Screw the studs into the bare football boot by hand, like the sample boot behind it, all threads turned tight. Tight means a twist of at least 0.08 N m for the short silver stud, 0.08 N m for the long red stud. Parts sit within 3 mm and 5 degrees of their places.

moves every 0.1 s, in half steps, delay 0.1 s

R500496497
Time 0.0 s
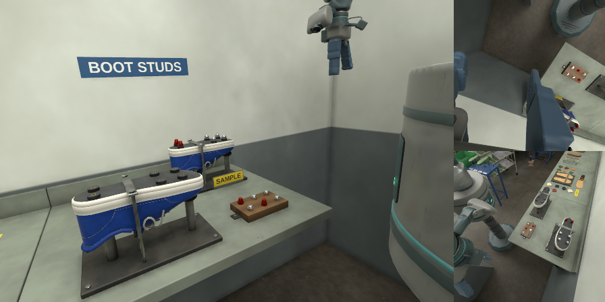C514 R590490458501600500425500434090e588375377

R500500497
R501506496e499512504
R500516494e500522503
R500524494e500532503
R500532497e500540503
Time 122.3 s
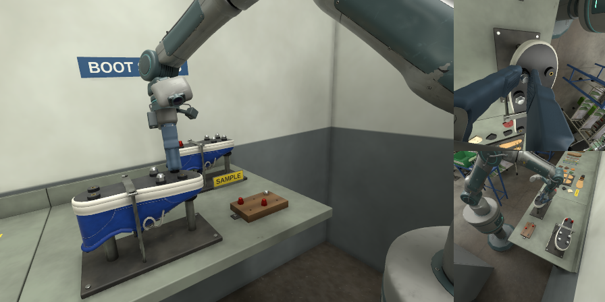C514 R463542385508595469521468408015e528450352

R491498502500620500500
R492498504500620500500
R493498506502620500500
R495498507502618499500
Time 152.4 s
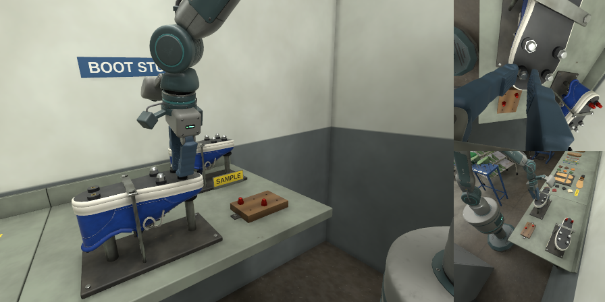C514 R468539378483595527446468578020e551428326

R497498492500412500500
R497496492500414500500
R498498492500414500500
R501498491498412501500
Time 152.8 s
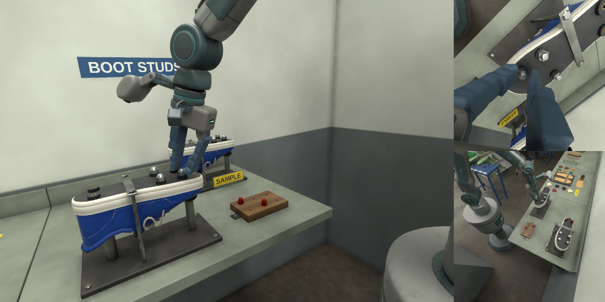C514 R467539377470595512411468533020e554427328

R502498489498406500500
R503496488498400500500
R505498489498394500500
R506498487498388501500
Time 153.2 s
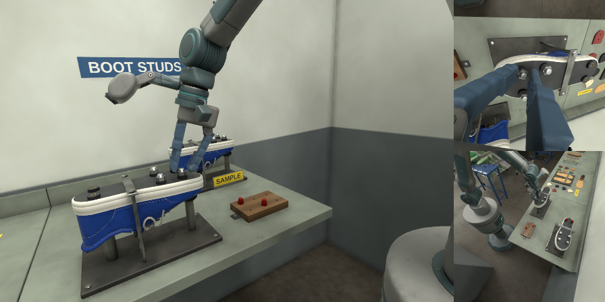C514 R467539375470595490410469470020e553429333

R510498489499384502500
R512498489500384500500
R515498493499384498500
R513500495499384498500
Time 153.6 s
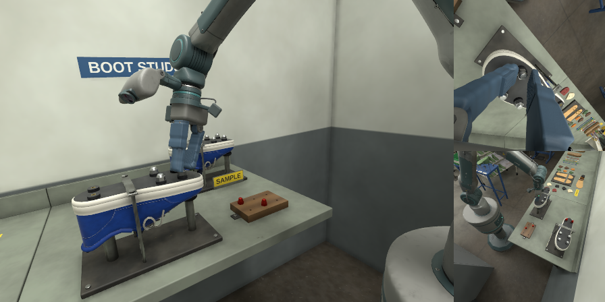C514 R468539373486595472460468414020e546434340

R514500498500384500500
R514498499500384500500
R516496502500386498500
R513498505501386498500
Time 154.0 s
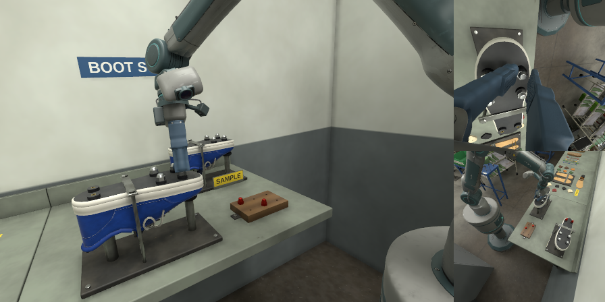C514 R471539373512595470536468412020e537440344

R512498507501386498500
R510498510499384499500
R508498511500384500500
R506498513500384500500
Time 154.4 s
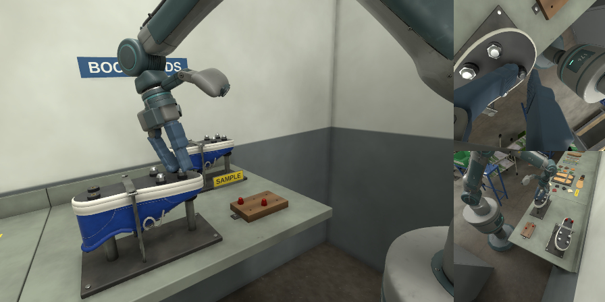C514 R473539375531594488588467466020e531443341

R504498511502386500500
R500502510502388500500
R498508508502408500500
R498510506502436501500
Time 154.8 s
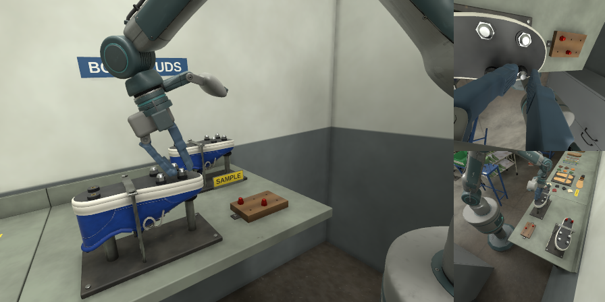C514 R472540377530594514586467540020e531440335

R501508503502466501500
R502502501
hold
hold
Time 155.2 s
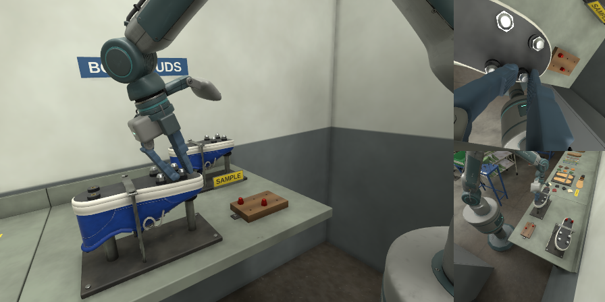C514 R472542378526594521575467557020e533438332

R504498498500500500489
hold
hold
hold
R504496501500506500500
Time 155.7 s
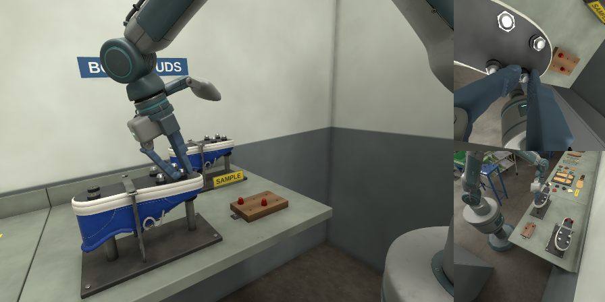C514 R472542377526594521575467557015e533438332

R505496497500546500494
R507496492500592500500
R507496490500618500500
R504496491499624502500
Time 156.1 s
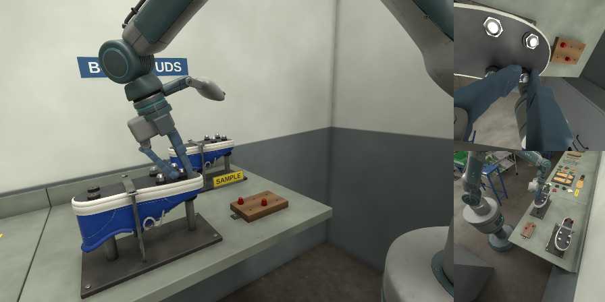C514 R472542377531594512589467532015e530440335

R502496490500626502500
R500498490500626500500
R498498492502626500500
R496498493502626499500
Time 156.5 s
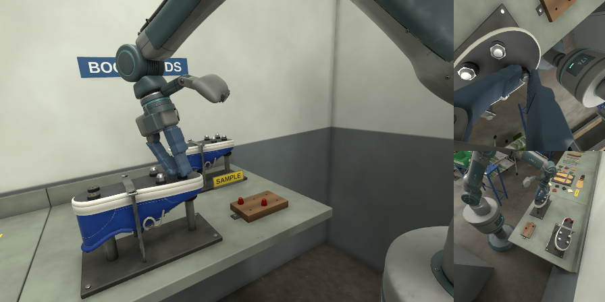C514 R472542374528595484582467452015e530444342

R496498495500626500500
R495498496498626499500
R494498499500626500500
R494498501500626500500
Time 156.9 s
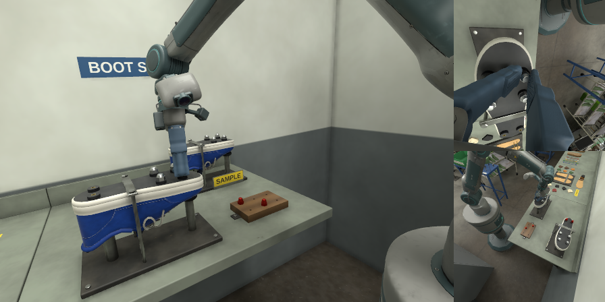C514 R470542373505595468515468406014e537440345

R496498504500626500500
R497498505500626498500
R497498508499626498500
R499498508499626498500
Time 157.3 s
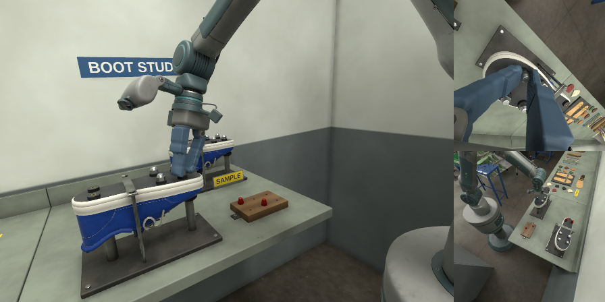C514 R468542374478595477437468429014e547433340

R501496508500616500500
R504496506500602500500
R505496505500592500500
R505496507500588500500
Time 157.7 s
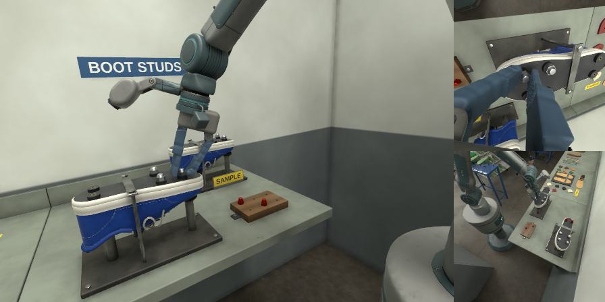C514 R467542376468595500405468496014e553428332

R506496506500586502500
R507496505498586502500
R508496503498586501500
R509496504498586501500
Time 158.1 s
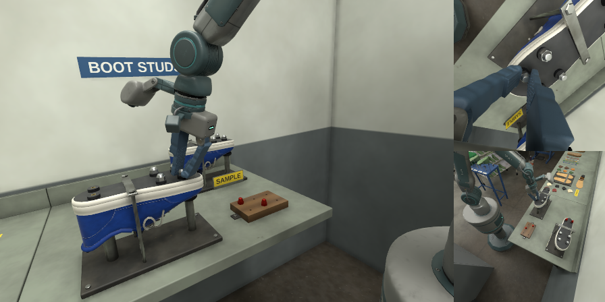C514 R467542377473595519421467551014e553427328

R510498503500590500500
R511498502500598500500
R511498502500598500510
R508496501500566500506
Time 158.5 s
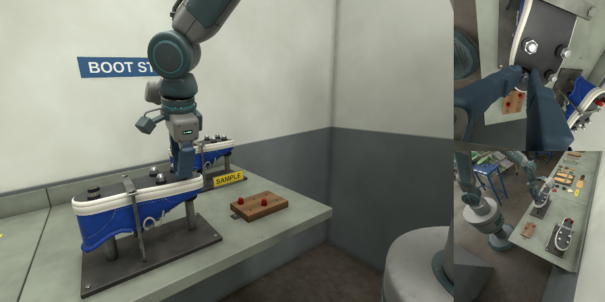C514 R469542378490594531467467589014e548429327

R504498499
hold
hold
hold
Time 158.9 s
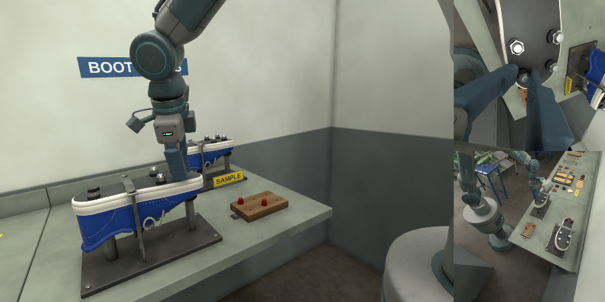C514 R469542379499594533495467594021e544431327

hold
hold
R500492500500480502500
R498486502500458502500
R496484499500432500500
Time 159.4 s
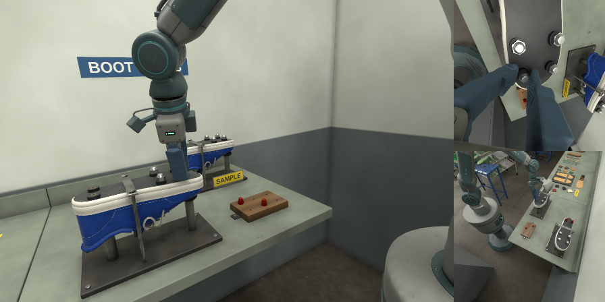C514 R469541379496594533486467593021e545430327

R494488498500414500500
R493492497499406502500
R494494494499410502500
R497496492500412500500
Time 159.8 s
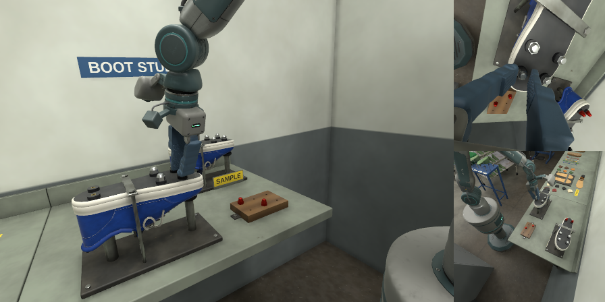C514 R467540378479595525436468570021e552428327

R498496491500414500500
R499496491498414501500
R501498491498414501500
R500498492498408500500
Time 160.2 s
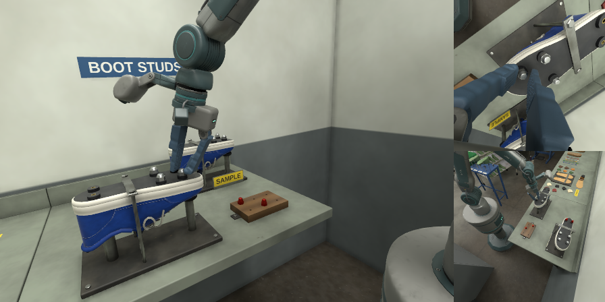C514 R467539376469595508408468521021e555427329

R503498490500402500500
R505498488498394500500
R508498486498386501500
R510498489497380501500
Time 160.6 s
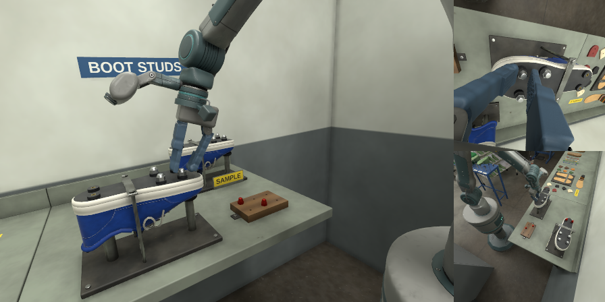C514 R467539374472595486416468456021e552429335

R511498488500376500500
R513498491500376500500
R515498494499376498500
R516498500499376498500
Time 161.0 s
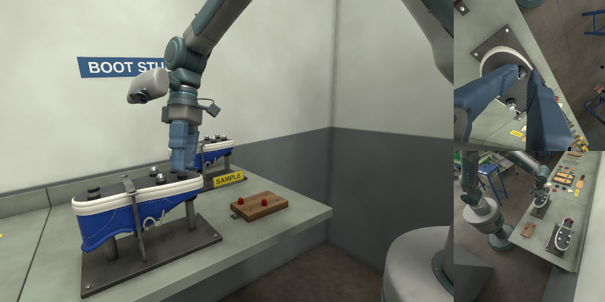C514 R469539373493595469480468407021e544435342

R516498501500376498500
R516500503500378498500
R513502505500378500500
R510506507500388500500
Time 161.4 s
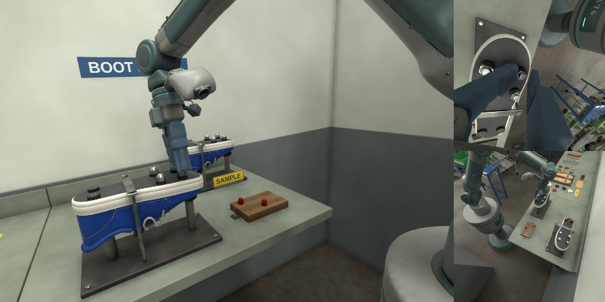C514 R472540373520595475558468425021e534441344

R507510507499414499500
R504510507501446497500
R503506503502476499500
hold
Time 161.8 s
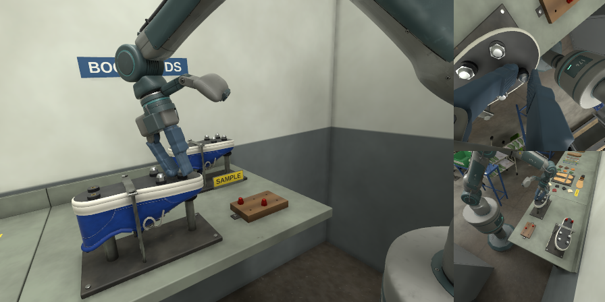C514 R472542375531594488588467466021e529444341

hold
R502498501500500500500
hold
hold
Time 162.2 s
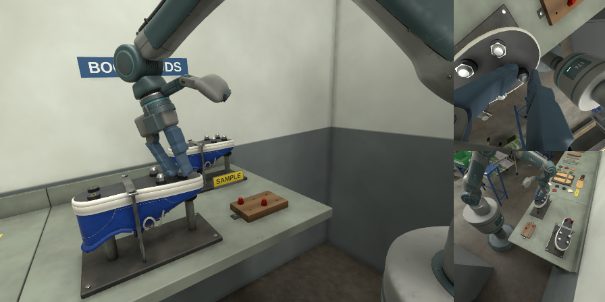C514 R472542375531594489588467467021e529444341

R504496499500500500488
hold
hold
hold
hold
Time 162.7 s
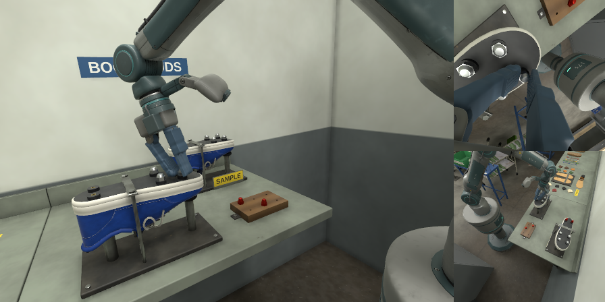C514 R472542375531594489588467467015e529444341

hold
R506498498501518502500
R503498495501560502504
R499498492500598500500
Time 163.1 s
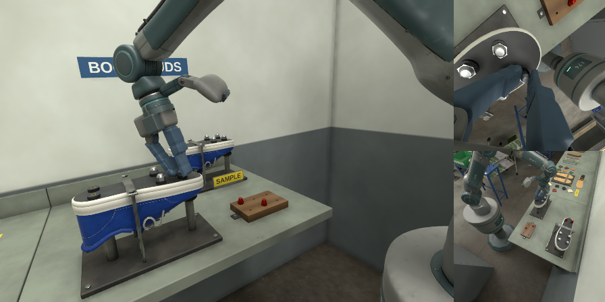C514 R472542375530594488587467463014e529444341

R496498493500616500500
R495498494500618500500
R494498495500618500500
R494498499500618500500
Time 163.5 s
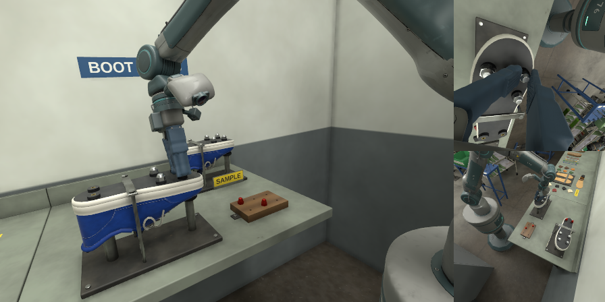C514 R471542373514595471540468414014e534442344

R494498500500618500500
R494498501500618500500
R495498505500618500500
R496498506500618500500
